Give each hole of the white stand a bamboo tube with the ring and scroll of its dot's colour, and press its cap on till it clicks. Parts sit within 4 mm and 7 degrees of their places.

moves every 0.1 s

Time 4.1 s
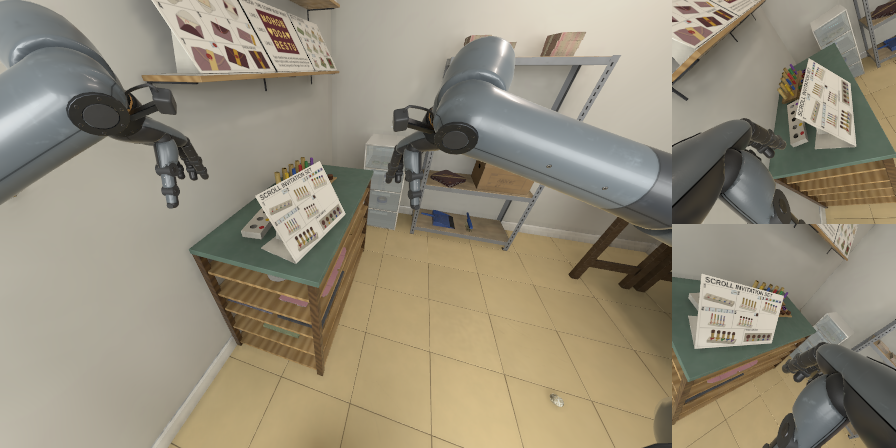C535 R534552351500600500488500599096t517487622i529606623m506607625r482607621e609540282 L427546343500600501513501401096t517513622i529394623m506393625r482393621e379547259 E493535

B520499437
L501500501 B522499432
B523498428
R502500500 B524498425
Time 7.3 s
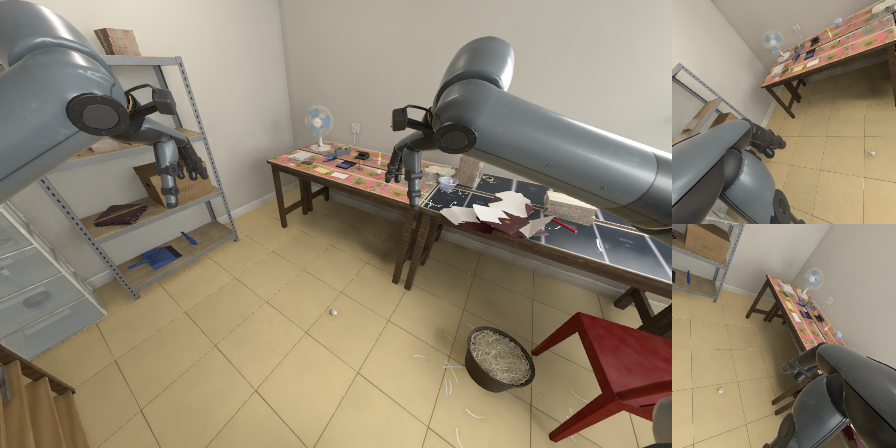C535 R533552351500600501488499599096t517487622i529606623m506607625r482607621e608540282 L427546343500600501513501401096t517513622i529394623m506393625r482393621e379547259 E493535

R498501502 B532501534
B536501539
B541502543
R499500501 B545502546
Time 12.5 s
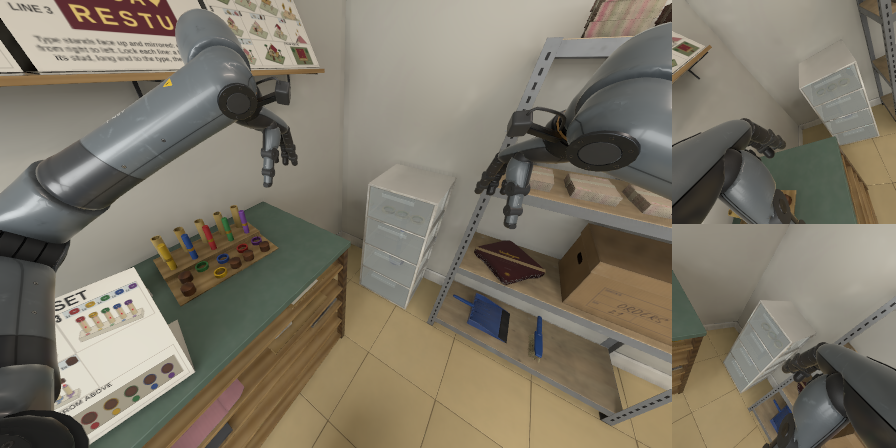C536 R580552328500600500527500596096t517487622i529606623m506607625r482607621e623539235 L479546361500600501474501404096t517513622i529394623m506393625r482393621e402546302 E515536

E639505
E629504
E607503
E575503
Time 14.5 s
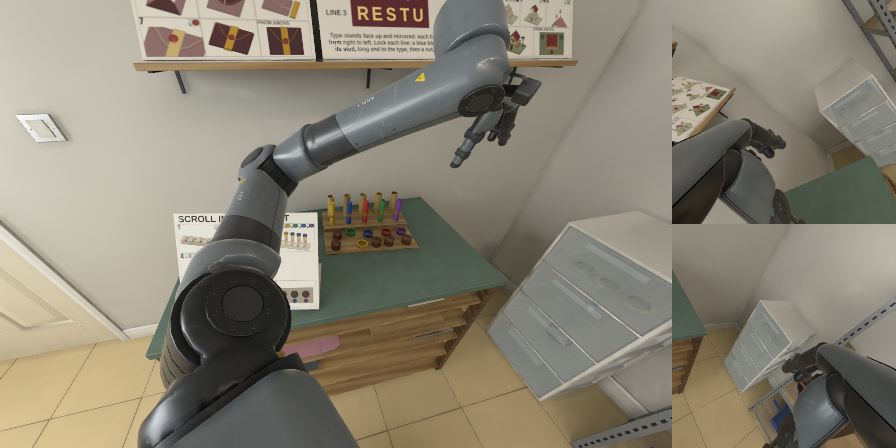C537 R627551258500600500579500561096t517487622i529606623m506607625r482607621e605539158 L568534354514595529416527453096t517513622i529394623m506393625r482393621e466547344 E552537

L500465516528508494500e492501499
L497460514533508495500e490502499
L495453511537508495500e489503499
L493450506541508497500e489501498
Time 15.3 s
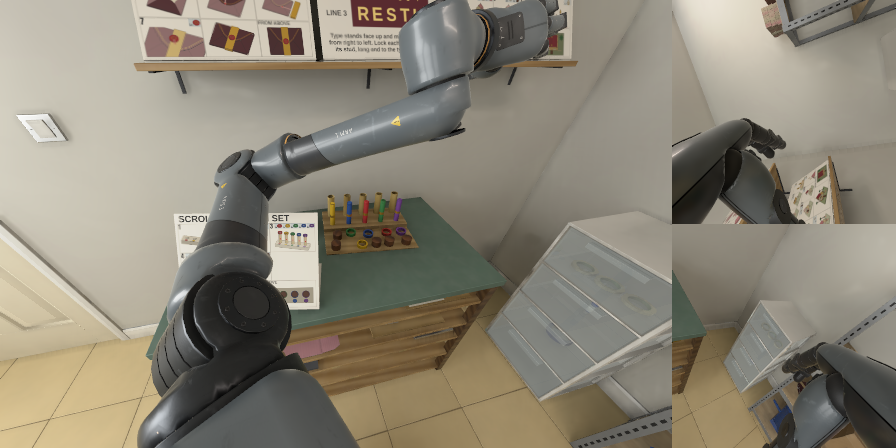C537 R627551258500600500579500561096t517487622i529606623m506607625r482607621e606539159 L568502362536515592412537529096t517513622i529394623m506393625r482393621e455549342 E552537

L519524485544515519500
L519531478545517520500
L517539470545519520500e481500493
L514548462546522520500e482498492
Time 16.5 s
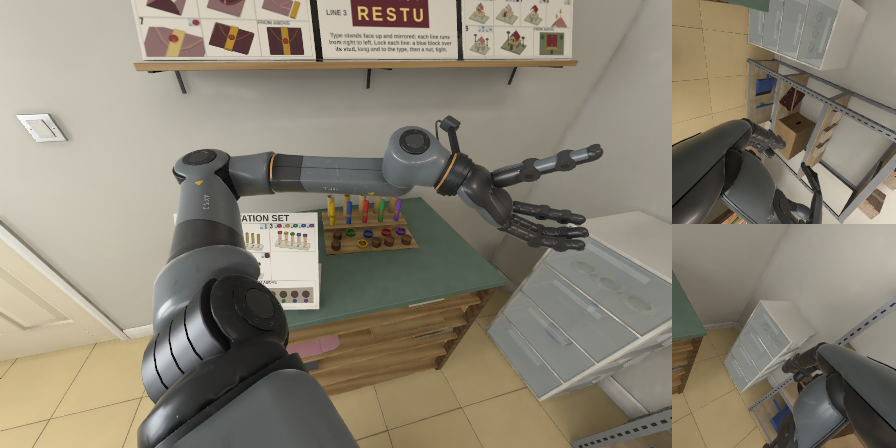C537 R627551258500600500579500561096t517487622i529606623m506607625r482607621e605539158 L576536306570468436450414489096t517513622i529394623m506393625r482393621e442546338 E552537

L494509489560525491500
L494515501557522495500
L496518512554519498500
L497517522550517501500e520498506
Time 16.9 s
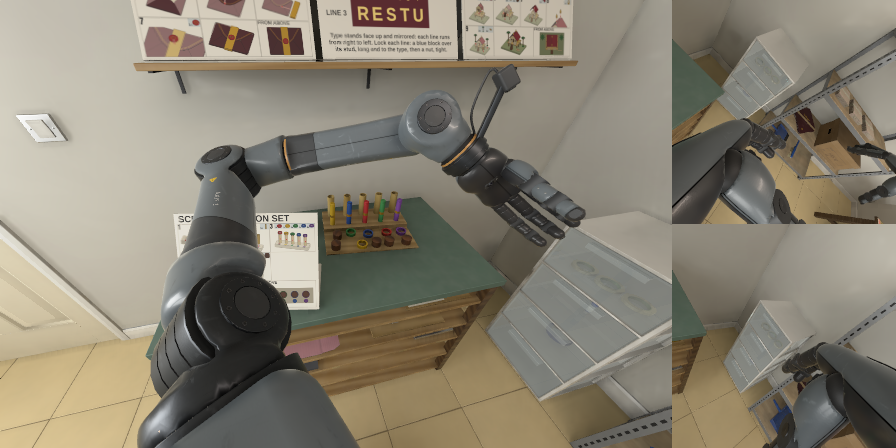C537 R627551258500600500579500561096t517487622i529606623m506607625r482607621e606539158 L573544305543532416432450446096t517513622i529394623m506393625r482393621e451545341 E552537

L498513530546514504500e520497505
L497509535543512506500e518495504
L496505538538509507500e516492502
L495500538534507508500e515493502
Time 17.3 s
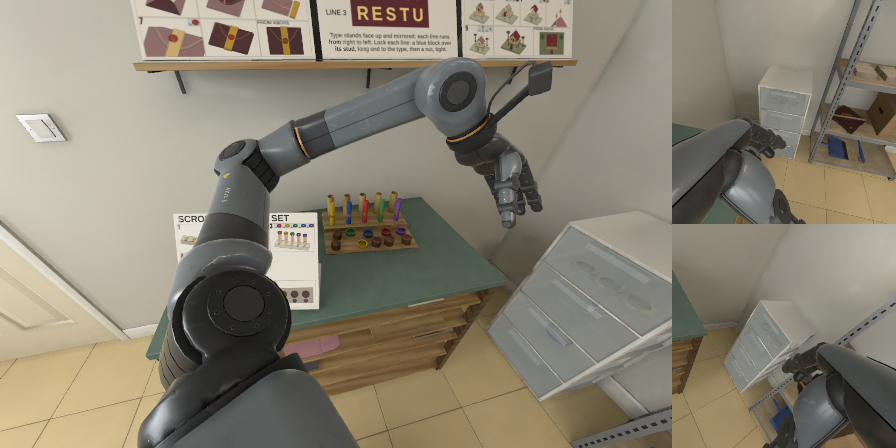C537 R627551258500600500579500561096t517487622i529606623m506607625r482607621e605539158 L571550321525581448424484438096t517513622i529394623m506393625r482393621e458543342 E552537

L494496536530505509500e514492501
L494493533525503510500e513493501
L493492529521502509500e511492500
L494492524517501508500e509493500
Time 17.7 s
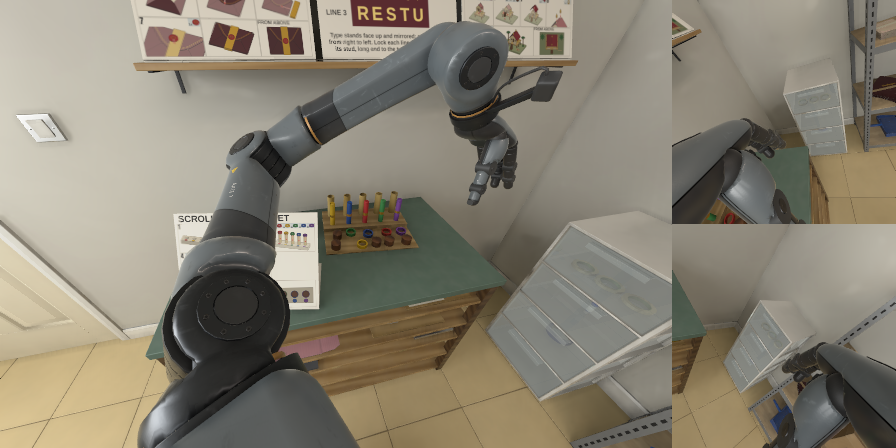C537 R627551258500600500579500561096t517487622i529606623m506607625r482607621e605539158 L568548337510598483421497438096t517513622i529394623m506393625r482393621e464540343 E552537

L494492520514501507500e508495500
L495493515510500506500e506497500
L496495510507500504500
L498497506504500502500
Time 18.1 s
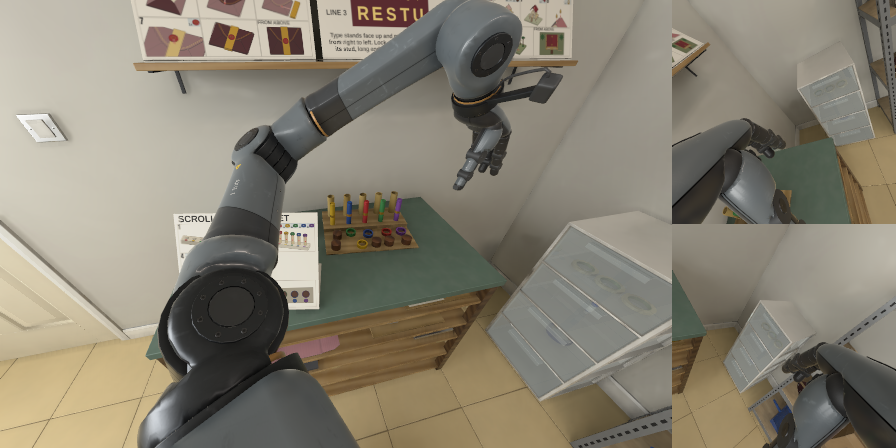C537 R627551258500600500579500561096t517487622i529606623m506607625r482607621e605539158 L566546345501600499421500438096t517513622i529394623m506393625r482393621e466538343 E552537

L499498503502500501500
hold
hold
hold
B505500502
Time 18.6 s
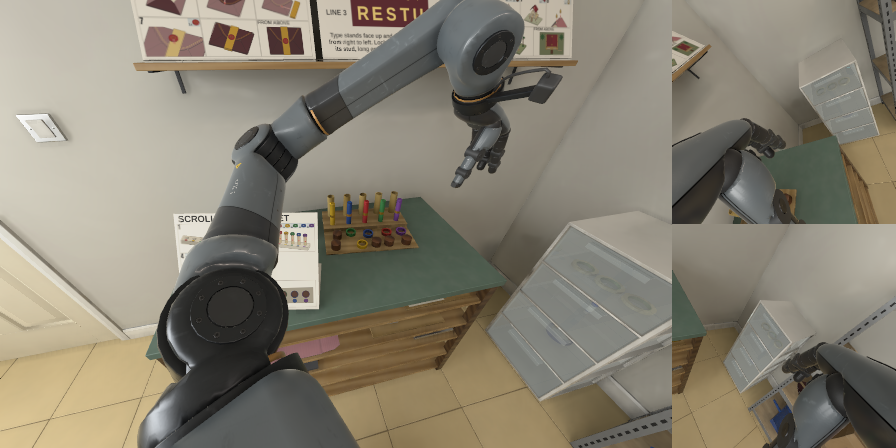C537 R627551258500600500579500561096t517487622i529606623m506607625r482607621e605539158 L565545346501600500421501438096t517513622i529394623m506393625r482393621e467537343 E552537

B514500505
B526500510
B537500514
B547501517
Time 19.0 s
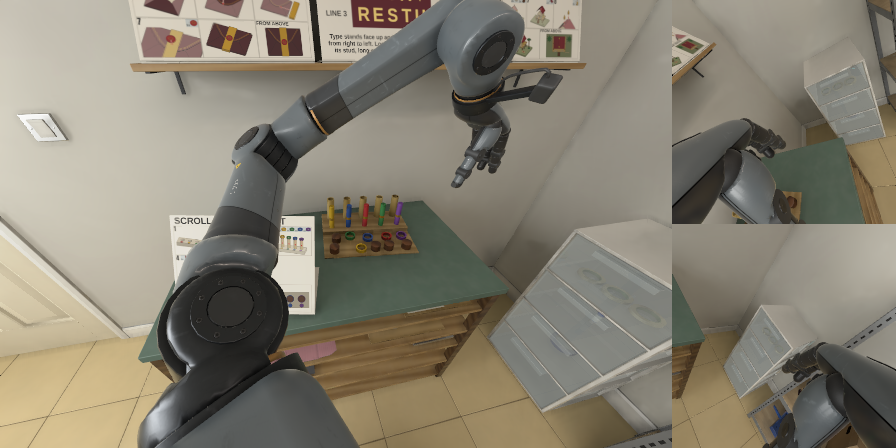C537 R627551258501600501579499561096t517487622i529606623m506607625r482607621e606539159 L566545346501600501421501438096t517513622i529394623m506393625r482393621e468538344 E552537

L503502503 B554501520
B559501521
L499500500 B561501522
L499500500 B561501523
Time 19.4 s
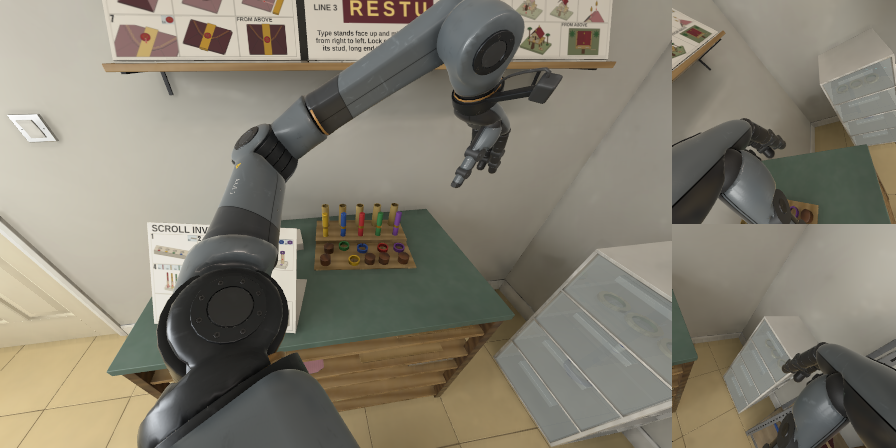C537 R627551258500600500579500561096t517487622i529606623m506607625r482607621e605539158 L565545346501600500421501438096t517513622i529394623m506393625r482393621e466537343 E552537

B558501522
B553501520
B546501518
L498498498 B538501514
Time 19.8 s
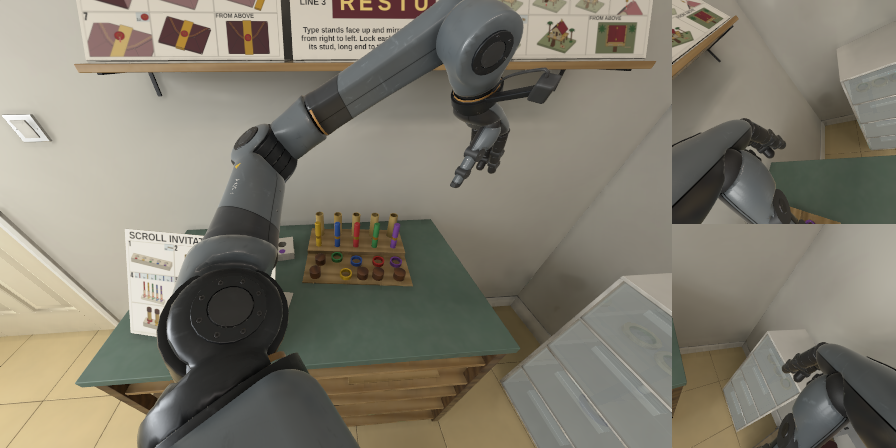C537 R627551258500600500579500561096t517487622i529606623m506607625r482607621e605539158 L565545346500600500421500438096t517513622i529394623m506393625r482393621e466537342 E552537

B527500509
B515500504
hold
hold
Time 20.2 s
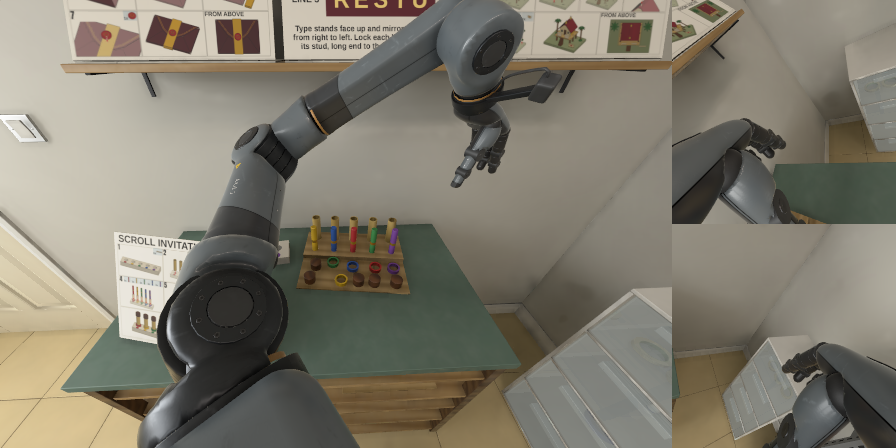C537 R627551258500600500579500561096t517487622i529606623m506607625r482607621e605539158 L565545346500600500421500438096t517513622i529394623m506393625r482393621e466537342 E552537

hold
hold
hold
hold
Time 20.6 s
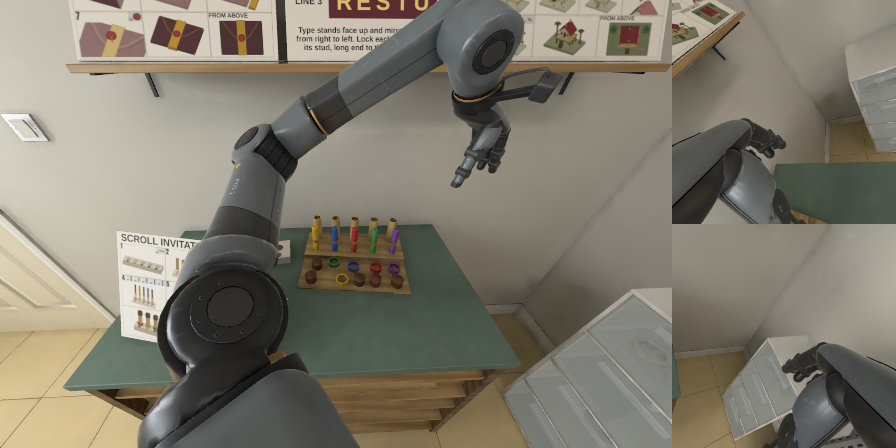C537 R627551258500600500579500561096t517487622i529606623m506607625r482607621e606539158 L565545346501600500421501438096t517513622i529394623m506393625r482393621e467537342 E552537

hold
hold
hold
Lr500501500
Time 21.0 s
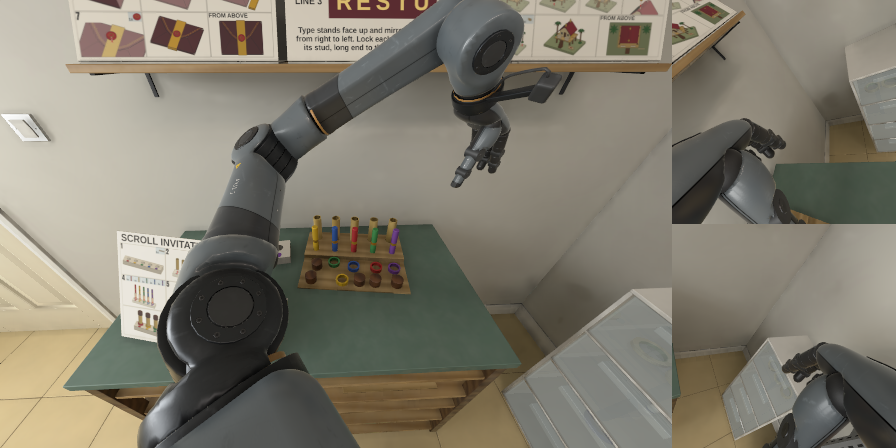C537 R627551258500600500579500561096t517487622i529606623m506607625r482607621e606539159 L565545346501600500421501438096t517513622i529394623m506393625r482393621e467537343 E552537

Lr502518501
Lr504548490
Lr505562462
Lr503547450
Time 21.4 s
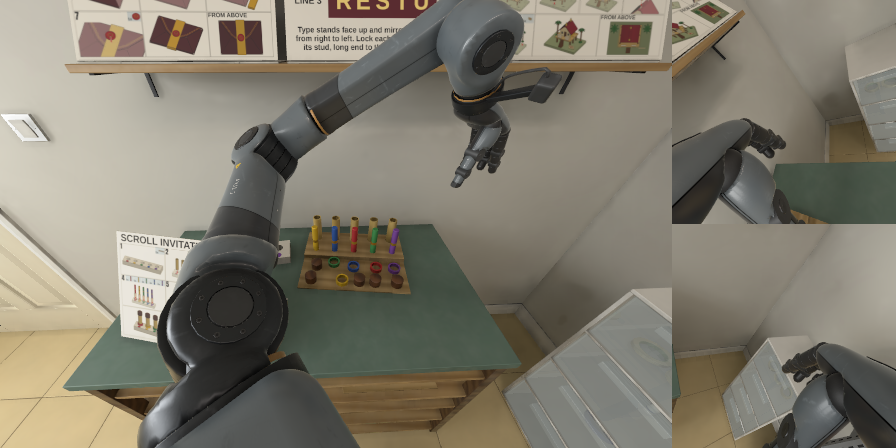C537 R627551258500600500579500561096t517487622i529606623m506607625r482607621e605539158 L565545346501600500421501438096t517513622i529394623m506393625r486441610e466537343 E552537

Lr501519460
Lr500503482
Lr500501494
L499501501t500498501i500502501m500502500r500499496
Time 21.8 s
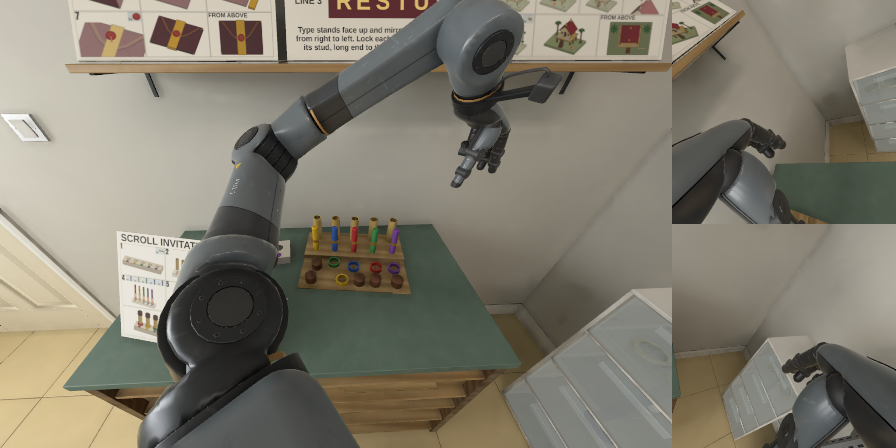C537 R627551258500600500579500561096t517487622i529606623m506607625r482607621e605539158 L565545346501600500421501438096t517513622i529394623m506393625r487461570e467537343 E552537

L494506506500496500500t500493502i499507501m500508500
L487512513500492500500t500489502i499511501m500512500r500499498
L481518520500489500500t500490501i499512500m500512500
L477522524500487500500t500488500i499512500m500512500
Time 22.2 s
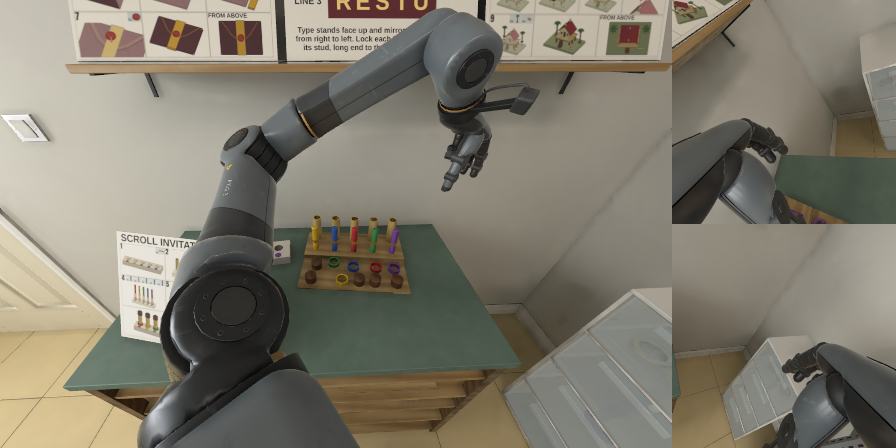C537 R627551258500600500579500561096t517487622i529606623m506607625r482607621e605539159 L560550351501600500428501430081t517503624i528405625m506404625r487460567e460538342 E552537

L476523525500486500500t500490500i499512500m500512500
L476523526500485500500t500490500i499512500m500512500
L476524526500485500500t500488500i499512500m500512500
L476524525500486501500t500489500i500505500m500511500
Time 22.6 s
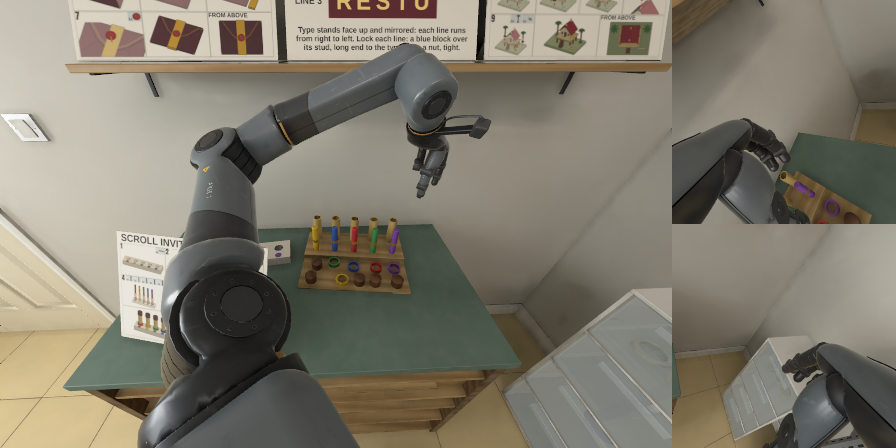C537 R627551258500600500579500561096t517487622i529606623m506607625r482607621e605539158 L550561363501600500445501416054t517490624i527420625m506419625r487460567e450538339 E552537

L477524525500486501500t500490500i500505500m500505500
L476524526500485500500t500500499i500502500
L476523526500485500500t500490498i499509499m500506498r500500498
L476523525501486500500t500498500i500502500m500502500r500500499
